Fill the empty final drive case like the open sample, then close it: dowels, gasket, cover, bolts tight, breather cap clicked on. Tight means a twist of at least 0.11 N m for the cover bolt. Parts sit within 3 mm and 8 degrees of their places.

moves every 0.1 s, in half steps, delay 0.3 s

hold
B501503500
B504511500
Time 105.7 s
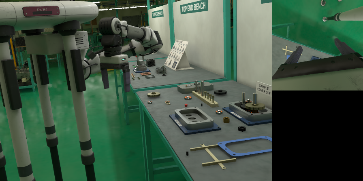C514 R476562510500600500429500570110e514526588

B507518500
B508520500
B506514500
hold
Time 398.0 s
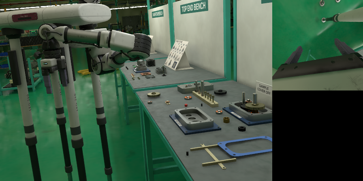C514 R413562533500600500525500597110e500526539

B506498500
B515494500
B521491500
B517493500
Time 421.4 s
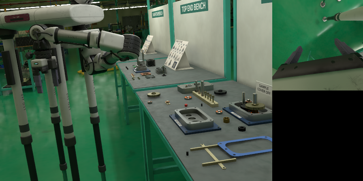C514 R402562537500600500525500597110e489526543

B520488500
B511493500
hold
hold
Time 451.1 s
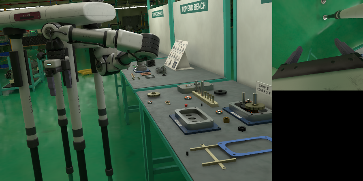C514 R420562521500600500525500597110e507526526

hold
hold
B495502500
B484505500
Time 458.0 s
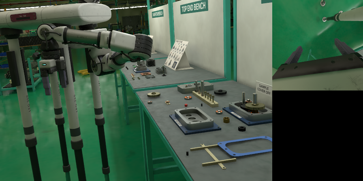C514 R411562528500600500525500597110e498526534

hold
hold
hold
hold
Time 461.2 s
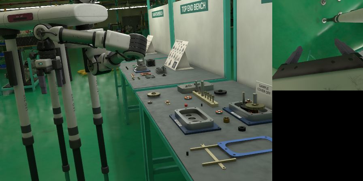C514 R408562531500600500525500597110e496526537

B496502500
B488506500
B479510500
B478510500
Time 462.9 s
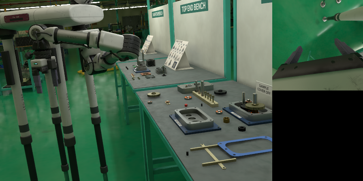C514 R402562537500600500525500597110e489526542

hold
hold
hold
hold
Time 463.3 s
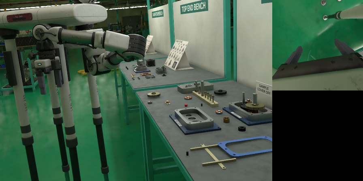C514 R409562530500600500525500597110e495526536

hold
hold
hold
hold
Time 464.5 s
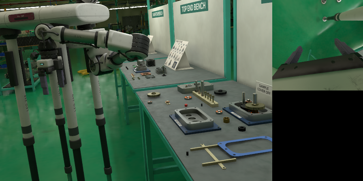C514 R413562526500600500525500597110e500526532

hold
hold
hold
hold
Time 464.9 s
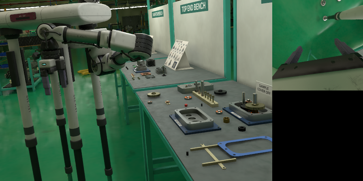C514 R414562526500600500525500597110e501526531

hold
hold
B498501500
B490506500
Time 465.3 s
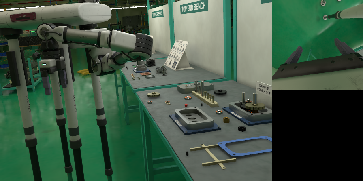C514 R414562526500600500525500597110e501526531

B481512500
B479513500
B487508500
hold
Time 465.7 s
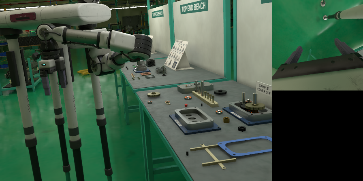C514 R411562529500600500525500597110e498526534

hold
hold
hold
hold
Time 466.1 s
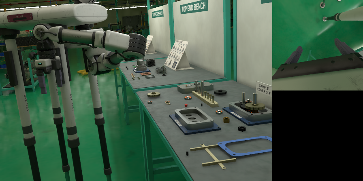C514 R408562531500600500525500597110e495526537

hold
B502499500
B510495500
B519490500
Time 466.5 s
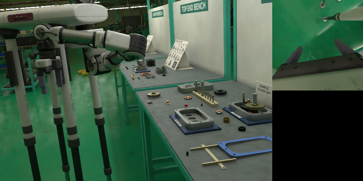C514 R408562532500600500525500597110e495526537

B520489500
B512493500
hold
hold
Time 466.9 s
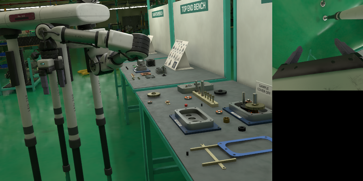C514 R413562528500600500525500597110e499526534

hold
hold
hold
hold
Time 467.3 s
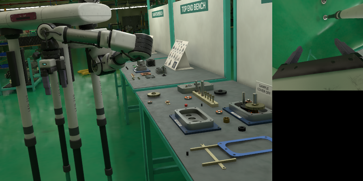C514 R414562526500600500525500597110e501526532

B497502500
B489506500
B481511500
B479513500
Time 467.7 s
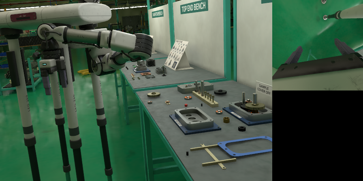C514 R414562526500600500525500597110e501526532

B487508500
hold
hold
hold
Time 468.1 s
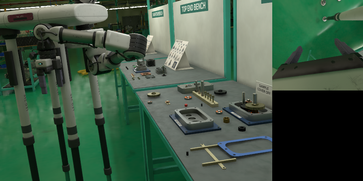C514 R407562533501600500525500597110e495526538

hold
hold
hold
hold
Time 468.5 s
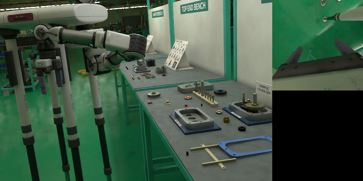C514 R408562532500600500525500597110e495526538

hold
B502499500
B510494500
B519489500
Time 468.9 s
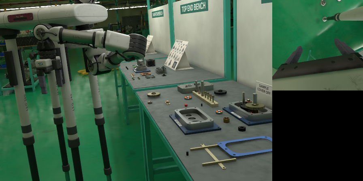C514 R408562532500600500525500597110e495526538

B521487500
B514491500
hold
hold
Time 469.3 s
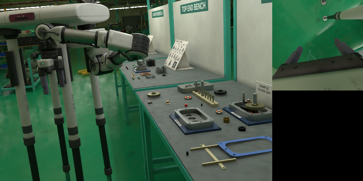C514 R412562528500600500525500597110e498526535

hold
hold
hold
hold
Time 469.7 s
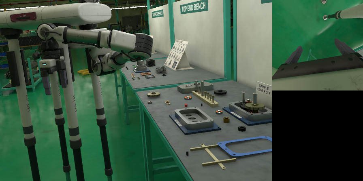C514 R414562526500600500525500597110e501526531

hold
B495503500
B486508500
B480512500
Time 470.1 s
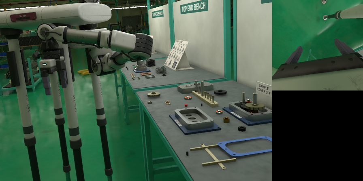C514 R414562526500600500525500597110e501526531

B482511500
hold
hold
hold
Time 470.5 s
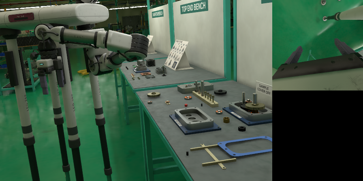C514 R409562531500600500525500597110e497526536

hold
hold
hold
hold
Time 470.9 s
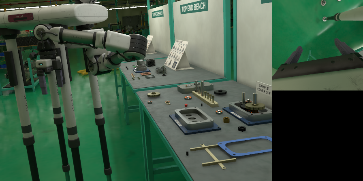C514 R408562532500600500525500597110e495526537

B502499500
B510496500
B519491500
B523490500
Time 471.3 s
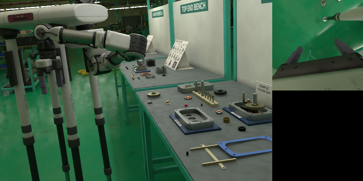C514 R408562532500600500525500597110e495526537

B516493500
hold
hold
hold
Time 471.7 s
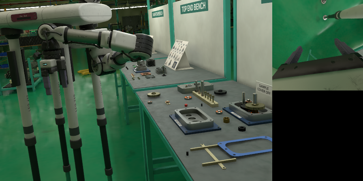C514 R415562526500600500525500597110e501526533

hold
hold
hold
hold
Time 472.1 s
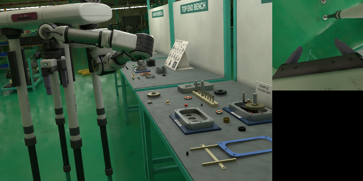C514 R415562526500600500525500597110e502526532

hold
B499501500
B496506500
B492514500
B489518500
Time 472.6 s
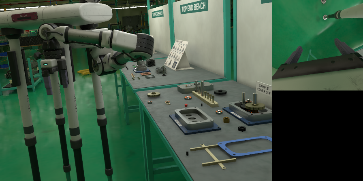C514 R415562526500600500525500597110e502526532

B491515500
hold
hold
hold
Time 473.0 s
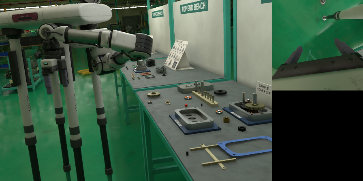C514 R413562532500600500525500597110e501526537

hold
hold
hold
hold
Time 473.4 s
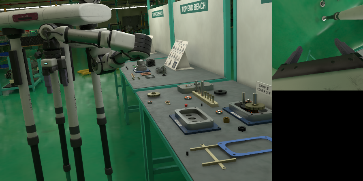C514 R413562533500600500525500597110e500526539

B505497500
B514492500
B520487500
B518488500
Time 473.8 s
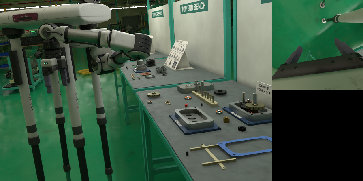C514 R413562533500600500525500597110e500526539

hold
hold
hold
hold
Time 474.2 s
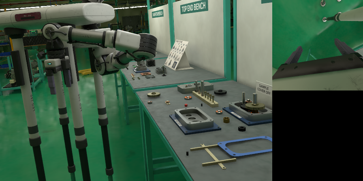C514 R419562527500600500525500597110e506526533

hold
hold
hold
hold
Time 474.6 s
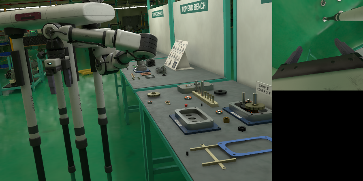C514 R418562527500600500525500597110e506526533

hold
B494501500
B482503500
B472504500
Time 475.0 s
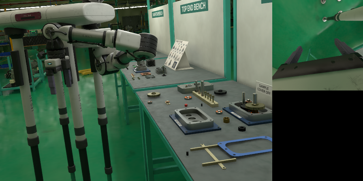C514 R418562527500600500525500597110e506526533

B472504500
B484502500
hold
hold
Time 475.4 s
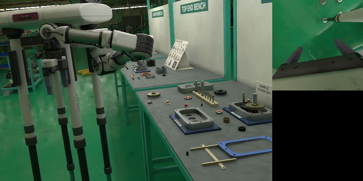C514 R411562531500600500525500597110e497526537

hold
hold
hold
hold
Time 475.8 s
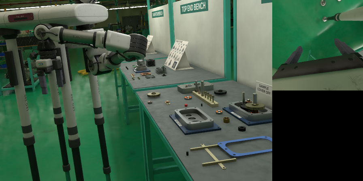C514 R409562531500600500525500597110e496526537

hold
hold
B502499500
B509493500
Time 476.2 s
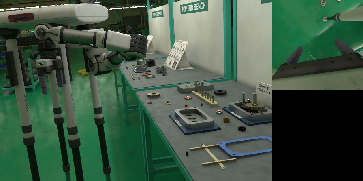C514 R409562532500600500525500597110e496526537

B517488500
B519487500
B512492500
hold
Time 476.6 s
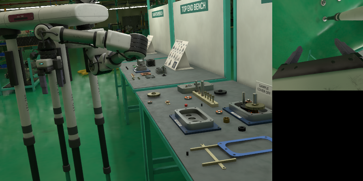C514 R410562530501600500525500597110e499526534

hold
hold
hold
hold
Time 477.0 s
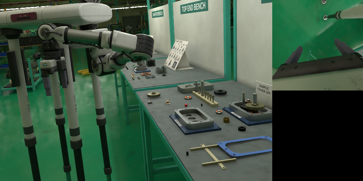C514 R414562525500600500525500597110e501526531

hold
hold
B494504500
B484509500
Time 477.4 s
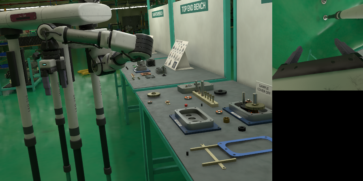C514 R414562526500600500525500597110e501526531

B478512500
B483509500
hold
hold
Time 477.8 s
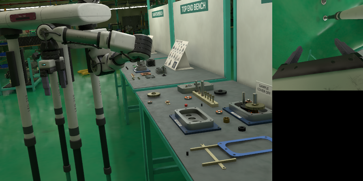C514 R412562528500600500525500597110e499526533

hold
hold
hold
hold
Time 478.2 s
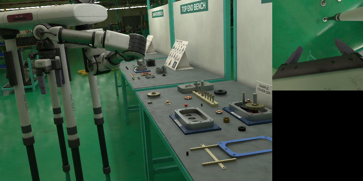C514 R408562531500600500525500597110e495526537

hold
hold
B501499500
B507496500
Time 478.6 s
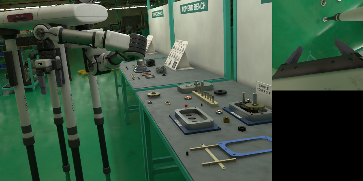C514 R408562531500600500525500597110e495526537

B515490500
B519488500
B513491500
hold
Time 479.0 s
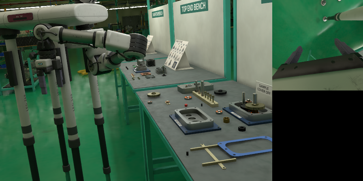C514 R410562529500600500525500597110e498526534

hold
hold
hold
hold
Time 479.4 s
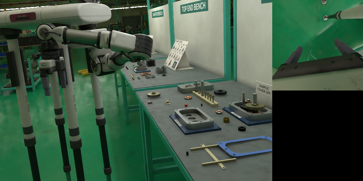C514 R413562526500600500525500597110e500526531

hold
hold
B495503500
B486509500
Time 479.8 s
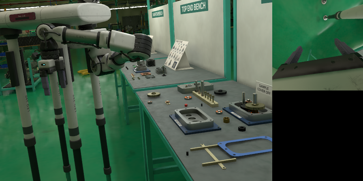C514 R413562526500600500525500597110e500526531

B479513500
B481512500
hold
hold
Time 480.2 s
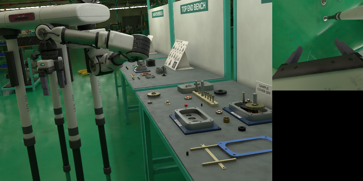C514 R409562530500600500525500597110e496526535

hold
hold
hold
hold
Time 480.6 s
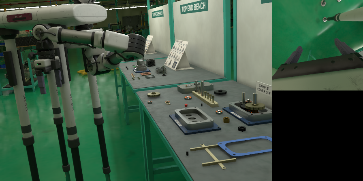C514 R407562532500600500525500597110e494526538

hold
hold
hold
B504498500
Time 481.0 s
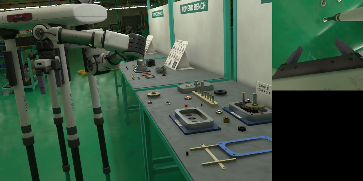C514 R407562532500600500525500597110e494526537

B514493500
B523489500
B523489500
B512494500
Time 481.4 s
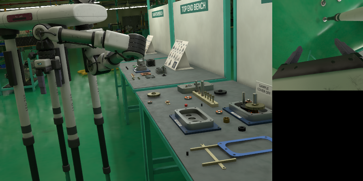C514 R408562531501600500525500597110e495526537

hold
hold
hold
hold
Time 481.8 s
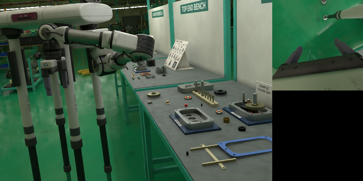C514 R414562525500600500525500597110e502526531

hold
hold
hold
hold
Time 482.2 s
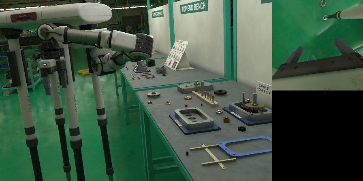C514 R414562526500600500525500597110e501526531

B504498500
B513495500
B521491500
B522491500
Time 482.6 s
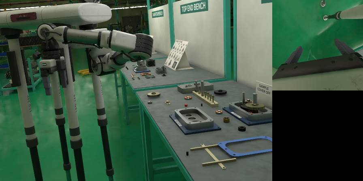C514 R414562526500600500525500597110e502526531

B513494500
hold
hold
hold
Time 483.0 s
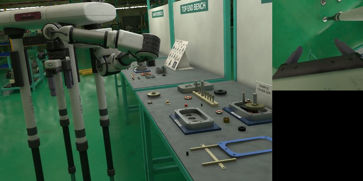C514 R421562520500600500525500597110e507526527

hold
hold
hold
hold
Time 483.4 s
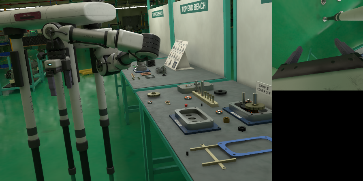C514 R421562520500600500525500597110e508526526

B493503500
B482507500
B475510500
B480508500
